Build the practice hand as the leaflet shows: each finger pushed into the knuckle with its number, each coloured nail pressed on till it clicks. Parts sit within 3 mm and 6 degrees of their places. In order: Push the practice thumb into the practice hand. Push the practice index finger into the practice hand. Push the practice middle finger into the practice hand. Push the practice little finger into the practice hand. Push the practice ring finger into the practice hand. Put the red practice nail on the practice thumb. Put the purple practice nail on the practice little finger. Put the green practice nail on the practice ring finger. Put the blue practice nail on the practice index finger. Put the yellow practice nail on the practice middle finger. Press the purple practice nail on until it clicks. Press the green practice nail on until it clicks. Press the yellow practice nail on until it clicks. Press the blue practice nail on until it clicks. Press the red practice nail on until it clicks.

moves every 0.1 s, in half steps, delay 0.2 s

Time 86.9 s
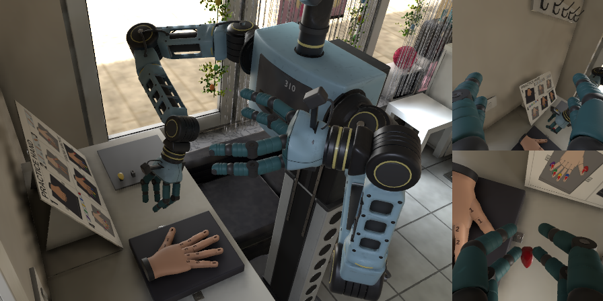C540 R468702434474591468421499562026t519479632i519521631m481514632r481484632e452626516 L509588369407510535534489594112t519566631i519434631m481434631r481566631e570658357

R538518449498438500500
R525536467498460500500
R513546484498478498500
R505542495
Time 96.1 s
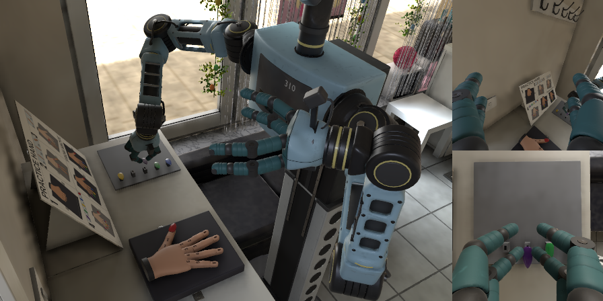C540 R447707494480591536588500548022t519481632i519519631m481513632r481487632e461629546 L509588369407510535534489594112t519566631i519434631m481434631r481566631e570658358

hold
hold
R502486500
R505472497500498500500
R518468474500490500500
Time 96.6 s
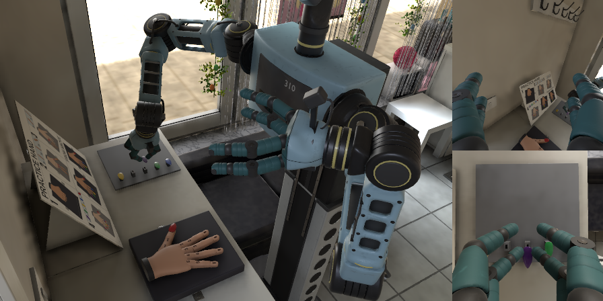C540 R447706494480591536588500548022t519481632i519519631m481513632r481487632e461629546 L509588369407510535534489594112t519566631i519434631m481434631r481566631e570658358

R535474447500480500500
R552486413500470500500
R565494391500462500500e461514397
R574498378500456500500e464518377
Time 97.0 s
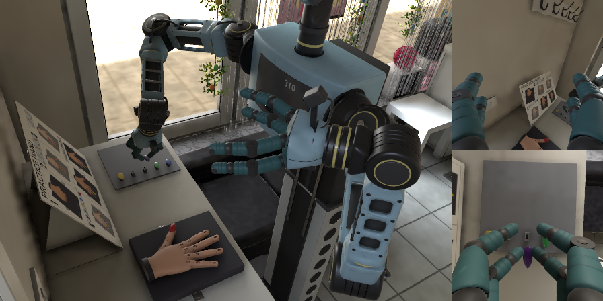C540 R451702487477591534583500556022t519481632i519519631m481513632r481487632e458629540 L509588369407510535534489594112t519566631i519434631m481434631r481566631e570658358

R576498374500454500500
R578498374500454500500
R578500374498454500500
R578500374498454498500
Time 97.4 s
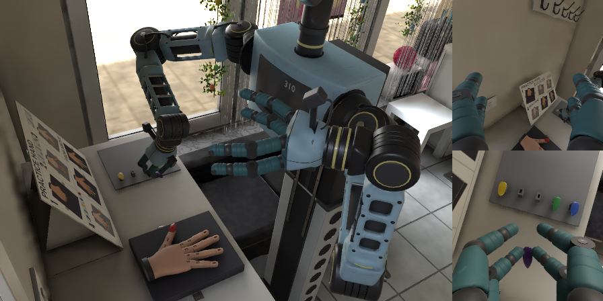C540 R463701465468591528566500575022t519481632i519519631m481513632r481487632e453633519 L509588369407510534533489594112t519566631i519434631m481434631r481566631e570658357

R578500374498454498500
R578498374498454500500
R578498374498454500500
R578498374498454500500
